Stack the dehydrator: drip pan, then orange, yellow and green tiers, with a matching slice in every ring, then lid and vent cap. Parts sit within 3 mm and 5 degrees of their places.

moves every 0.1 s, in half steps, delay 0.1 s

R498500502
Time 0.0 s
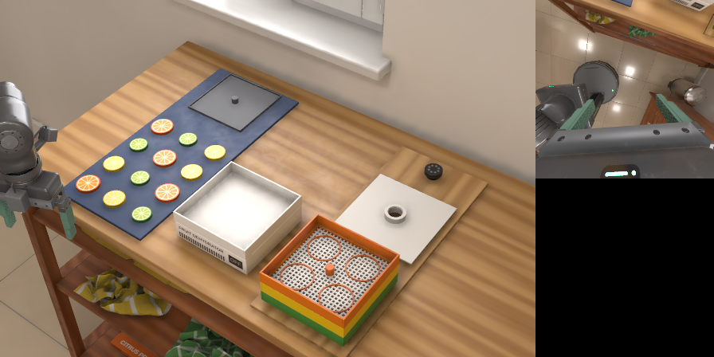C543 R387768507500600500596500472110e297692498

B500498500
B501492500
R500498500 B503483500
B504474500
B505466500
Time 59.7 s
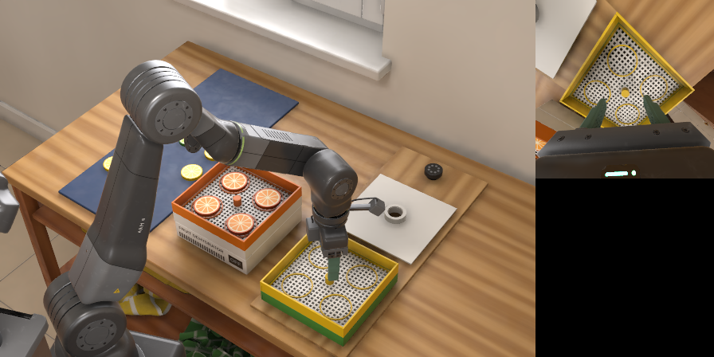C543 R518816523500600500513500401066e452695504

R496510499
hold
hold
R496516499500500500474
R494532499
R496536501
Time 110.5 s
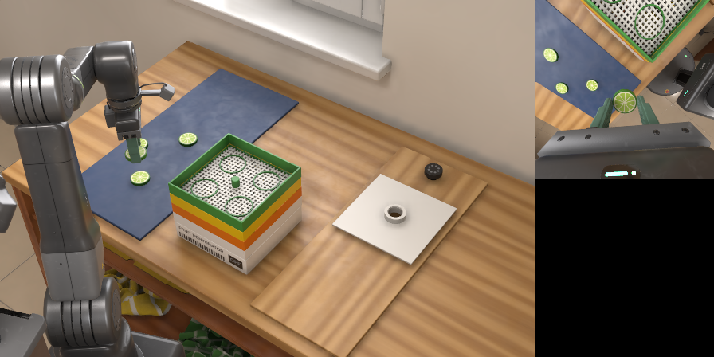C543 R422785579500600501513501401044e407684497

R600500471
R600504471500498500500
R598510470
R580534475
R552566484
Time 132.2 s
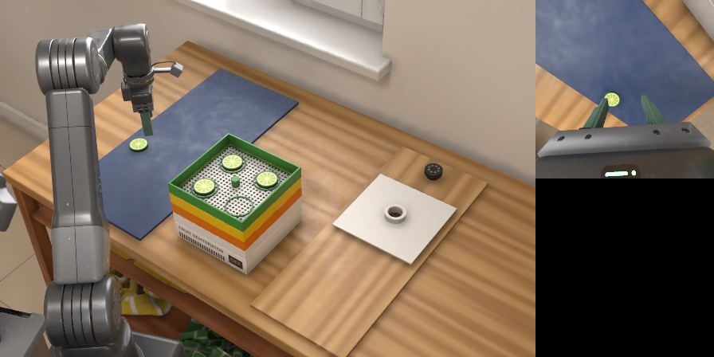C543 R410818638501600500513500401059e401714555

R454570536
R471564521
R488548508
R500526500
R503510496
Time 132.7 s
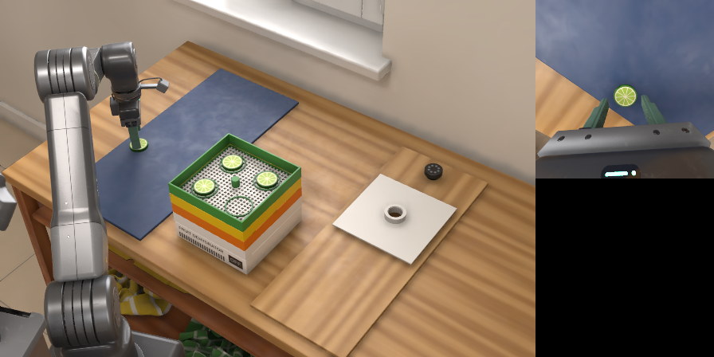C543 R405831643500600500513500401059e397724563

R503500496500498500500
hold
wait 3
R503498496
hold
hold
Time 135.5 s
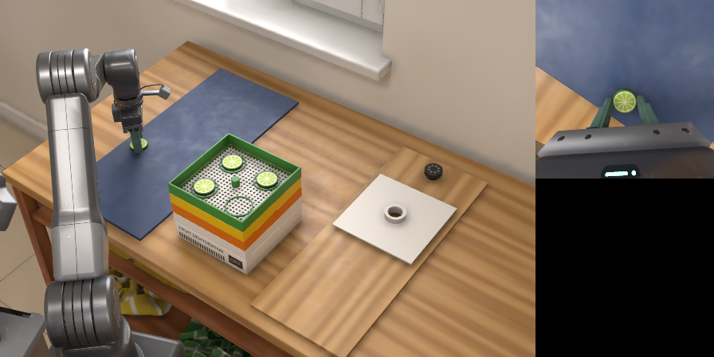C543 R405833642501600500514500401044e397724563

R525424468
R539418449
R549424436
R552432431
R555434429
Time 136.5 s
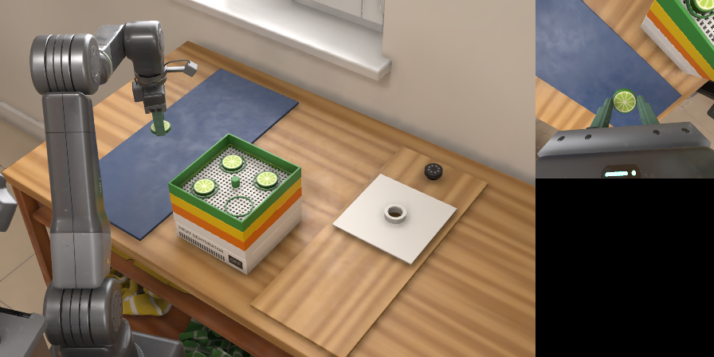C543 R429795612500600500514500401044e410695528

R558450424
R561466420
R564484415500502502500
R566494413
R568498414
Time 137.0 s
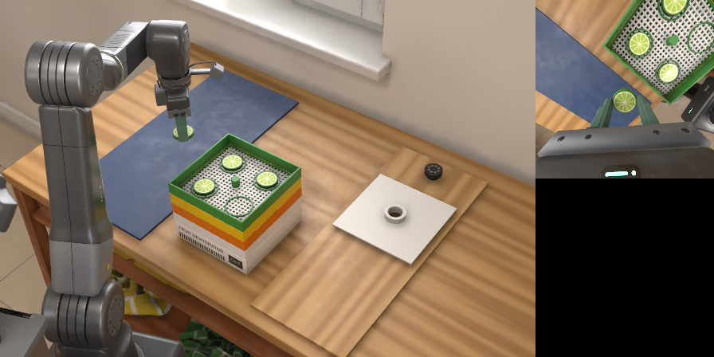C543 R446786590499600500513500401044e414687511

R567498411
R567498411
R567500411
R566502413
R560520424
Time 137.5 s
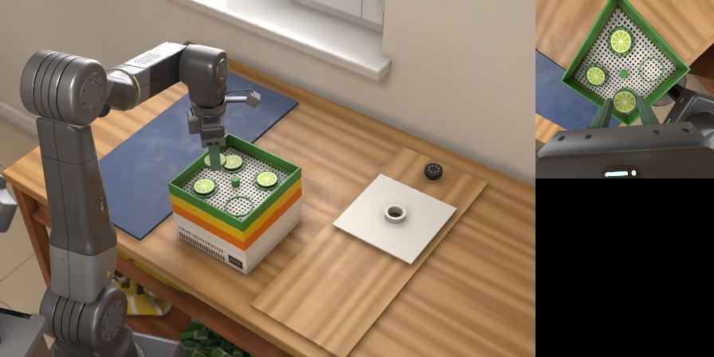C543 R464786566499600501513501401044e417684498

R544554443
R527572467
R511568486
R501548496
R498526500
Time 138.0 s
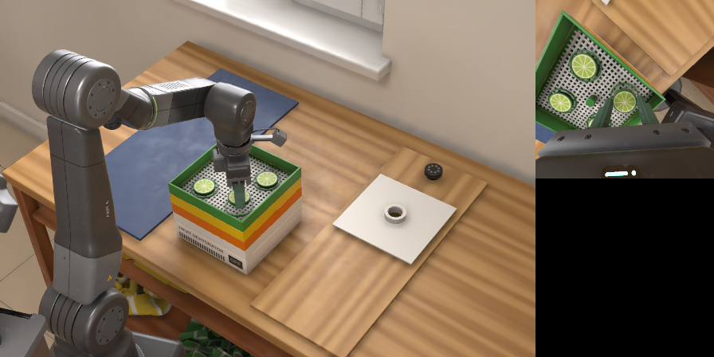C543 R473802555499600500513500401044e422686503

R498510500
hold
hold
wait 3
R498500502
hold
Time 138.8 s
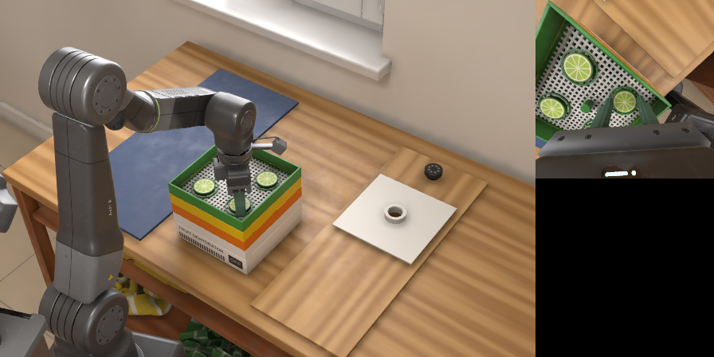C543 R472803555499600500513500401044e422686504

R498500500
hold
hold
R498500500500500500518
hold
hold
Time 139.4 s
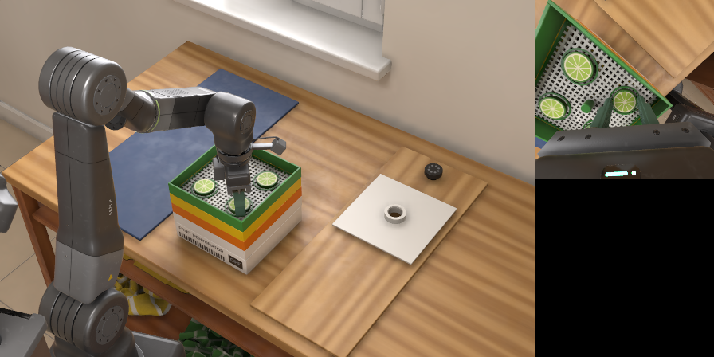C543 R472803555499600500513500401044e422686504

hold
hold
hold
R498486498
R498466498
R508444502
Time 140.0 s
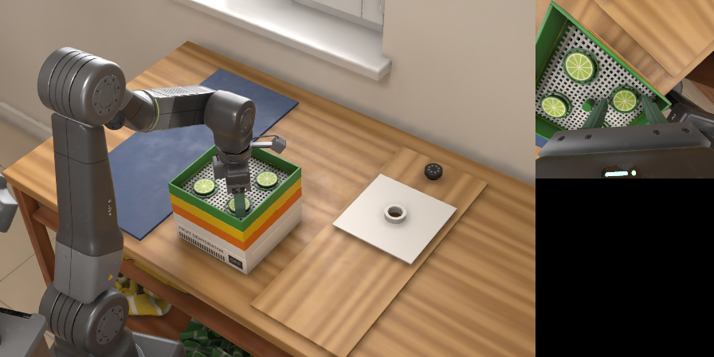C543 R472800555499600500513500401062e421686502

R526422505
R553430511
R584462519
R604490523
R609500524
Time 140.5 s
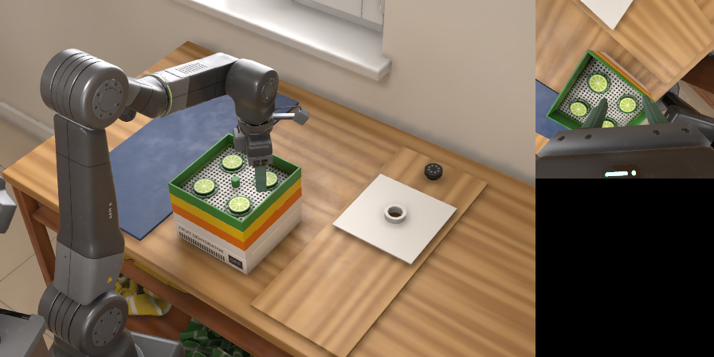C543 R490787559499600500513500401062e427687505

R608500523500500498500
R608500523
R606506523
R602516522
R596532521
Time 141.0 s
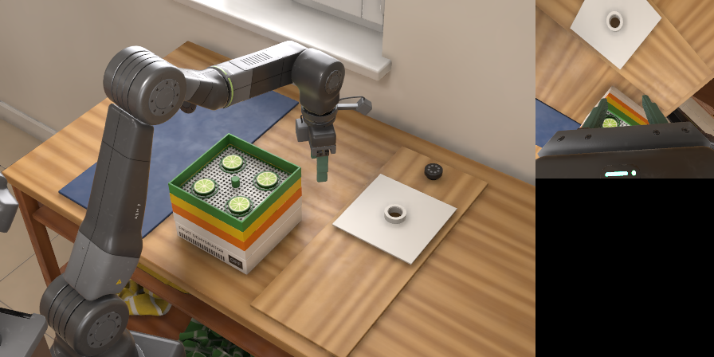C543 R520789566499600500513500401062e447698518

R588552519
R582566516
R578570516
R578572518
R578572518
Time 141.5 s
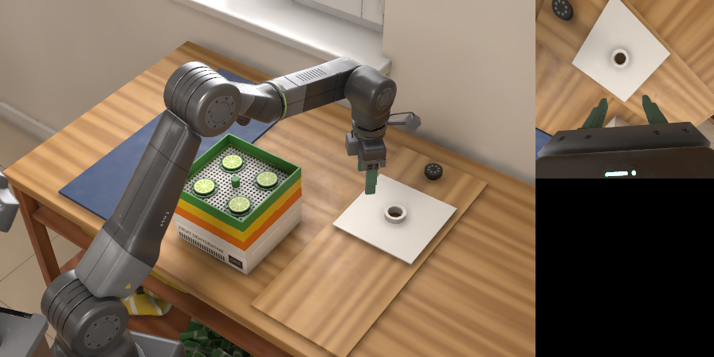C543 R543806571499600500513500401062e467716529

R568574516
R551578512
R531570506
R512552500
R500530500
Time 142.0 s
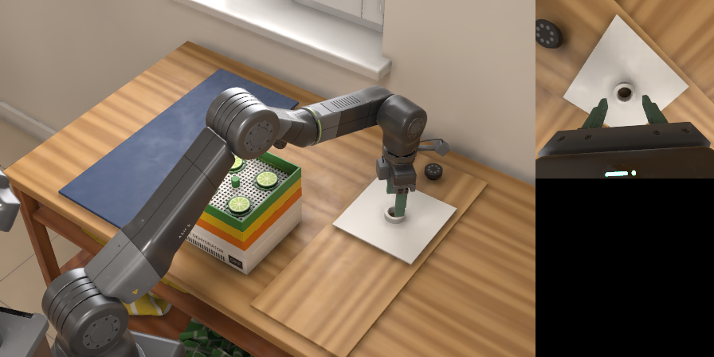C543 R556826573499600500513500401062e479733534

hold
hold
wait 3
R496496497
hold
hold
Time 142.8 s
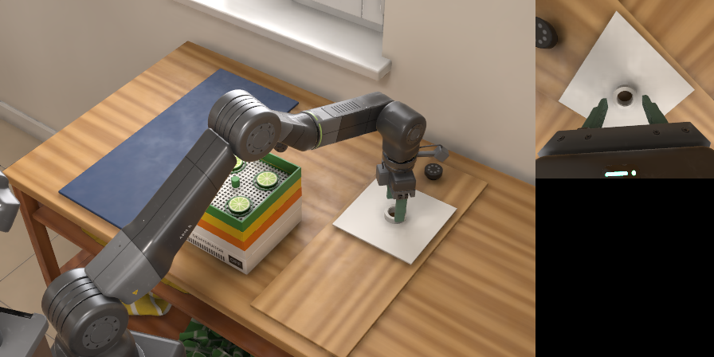C543 R556827574500600500513500401062e479733534

hold
R498504500
R498508500
R498512500
R498514498
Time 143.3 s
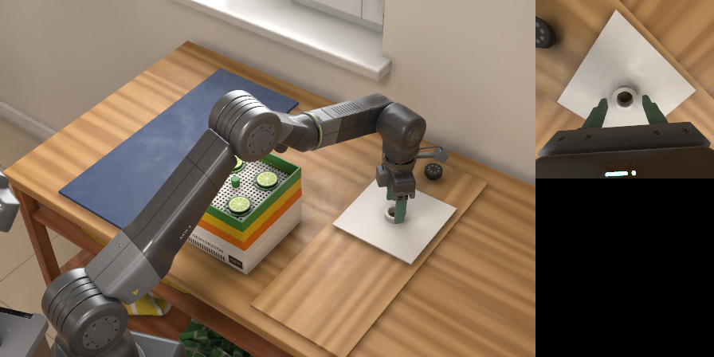C543 R556829574500600500513500401062e480734535

R498516498
R498516498
R498510500
hold
hold
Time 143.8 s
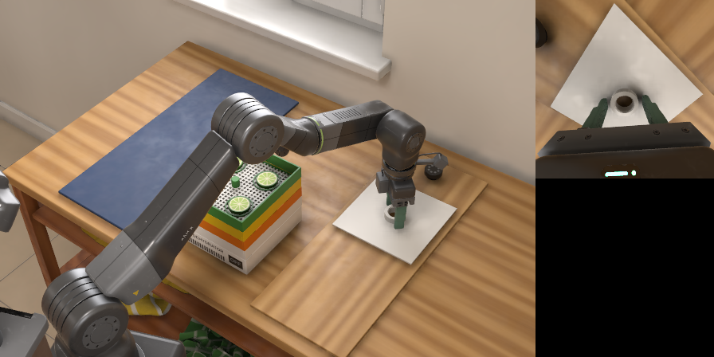C543 R556833574500600500513500401062e480736535

hold
R498498498500498500480
hold
hold
R496498499
hold
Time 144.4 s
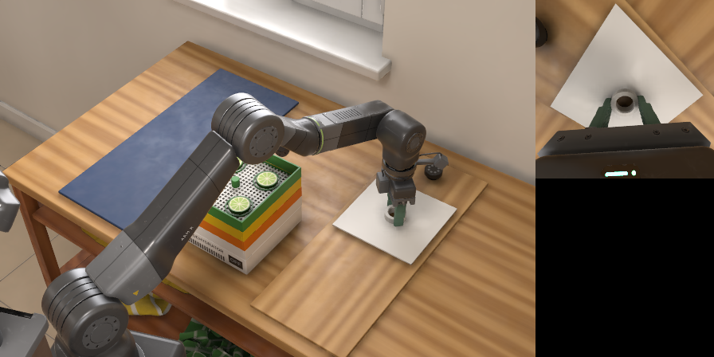C543 R556833573500600500514500401046e481736535

hold
R498486500500500498495
R496466499
R488436498
R476408497
R466392497
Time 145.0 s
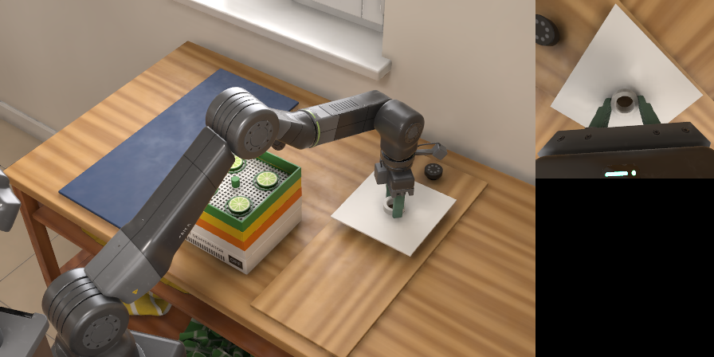C543 R554820573500600500514500401046e476728533

R460390498
R456394497
R449398498
R435410497
R417428496
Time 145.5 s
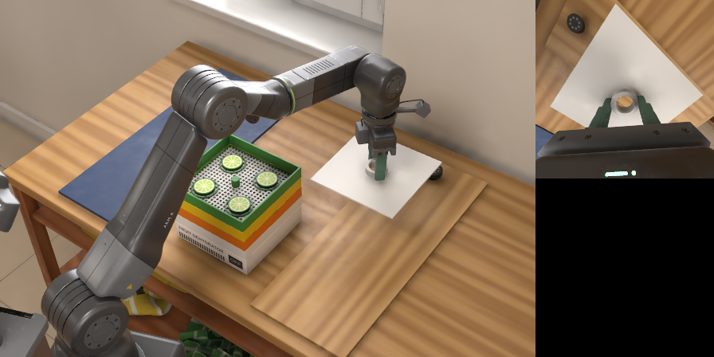C543 R541793573501600500514500401046e463712527

R401452497
R391476497
R387490496
R385496495
R385496495
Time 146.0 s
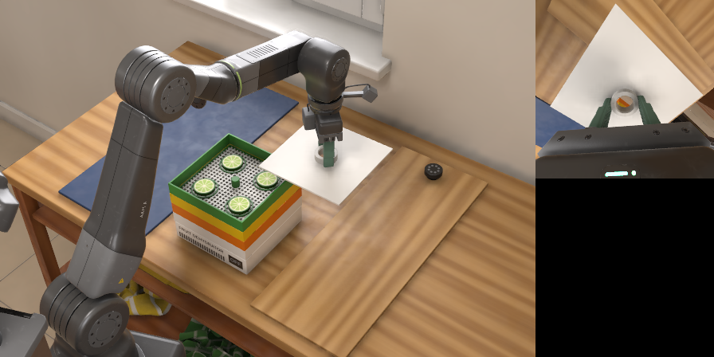C543 R512787573501600500514500401046e442696519

R387498496
R387498496500502502500
R385496495
R389498494
R395504495
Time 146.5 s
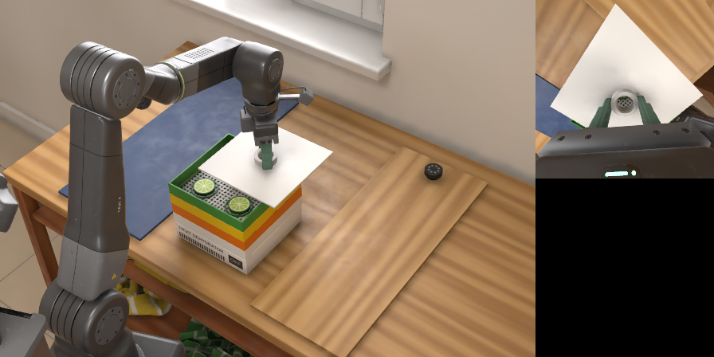C543 R481787572500600500513500401046e425688509

R419514496
R458524498
R486524499
hold
R498500498
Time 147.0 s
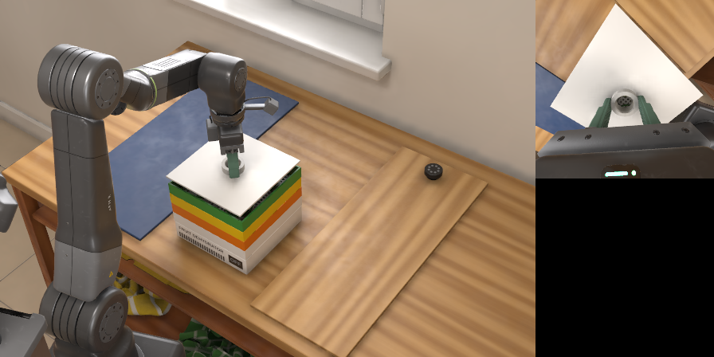C543 R469792572500600500513500401046e421687508

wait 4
R500498498
hold
hold
hold
R500502500500498500500
R500506500
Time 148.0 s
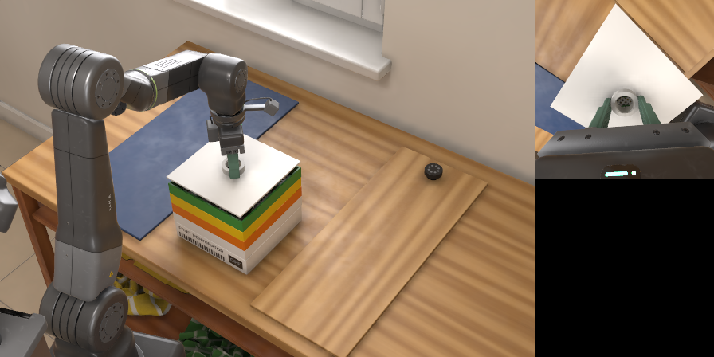C543 R470792572500600500514500401046e421687508

R500506498
R500506498
R498506498
R498508498
R498508498
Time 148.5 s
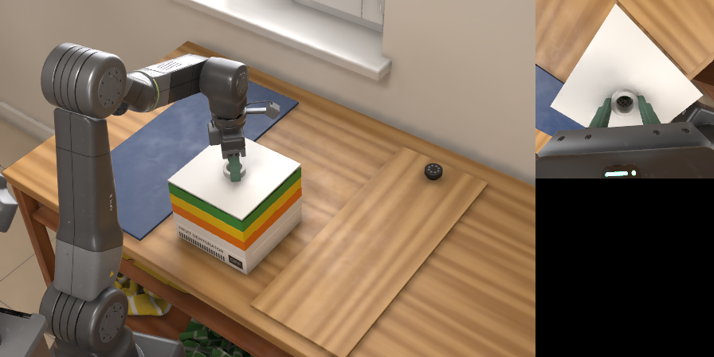C543 R470795572500600500514500401046e422688509

R498506498
R498502500
hold
hold
R498498500
hold
hold
R500498498
R500500498500500500514
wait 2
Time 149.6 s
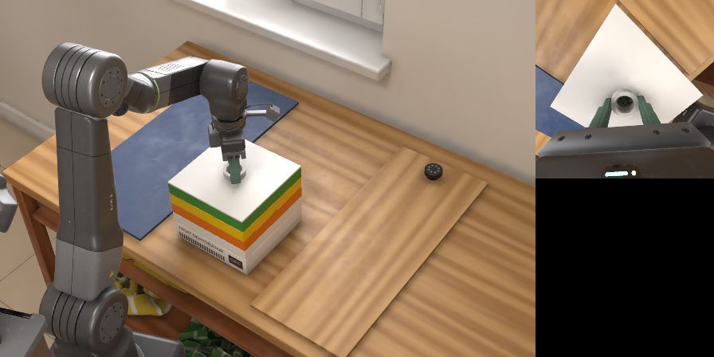C543 R470796572500600500514500401046e422688510

hold
hold
R498498498
R498490498
R498474500
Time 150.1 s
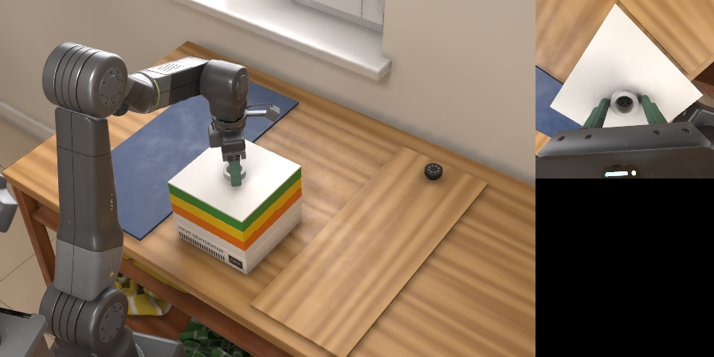C543 R470794572500600500514500401060e422688509

R510458502
R539448510501498496500
R569452520502496492500
R590474528504494491500
R602494532504494489500
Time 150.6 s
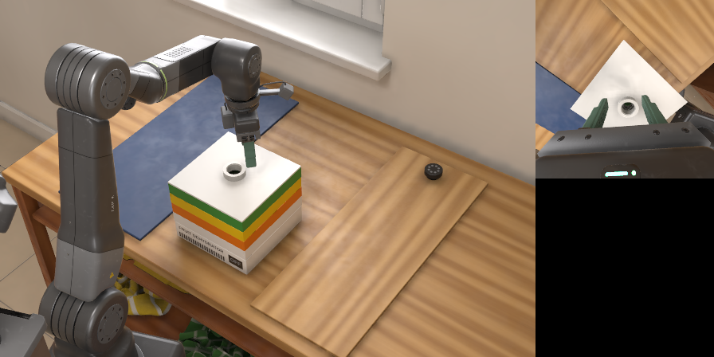C543 R486784577505600502517501402060e425689511

R606500533503494486500
R606500533503494486500
R606498533505494487500
R606502533505492485500
R602514532505492485500
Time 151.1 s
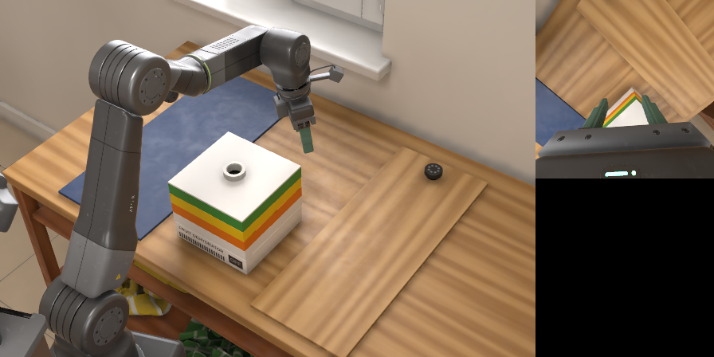C543 R513785585516599505523501403060e439697522

R598526532505494487500
R596536529505494487500
R594544529505494485500
R594546531505494485500
R592548530503494484500
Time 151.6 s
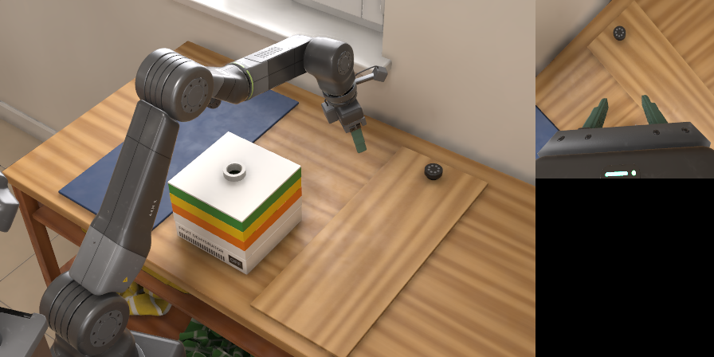C543 R540795594527596510529502404060e455711533

R592548530505494485500
R590548530505492487500
R590548530505492487500
R590550530505494485500
R590550530505494485500
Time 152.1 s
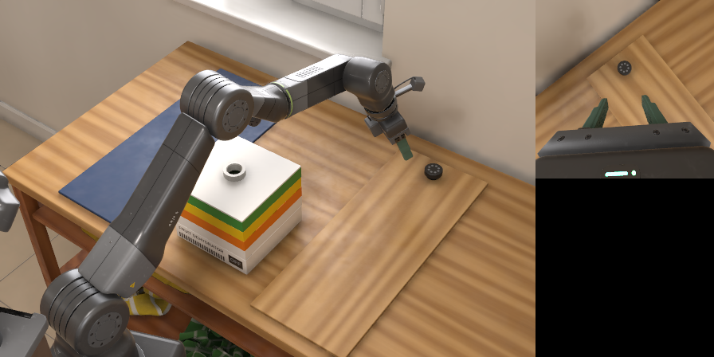C543 R566809602538591515535501406060e470731542

R586552529505494487500
R572558527504494489500
R551558518
R523546509501498496500
R504530503
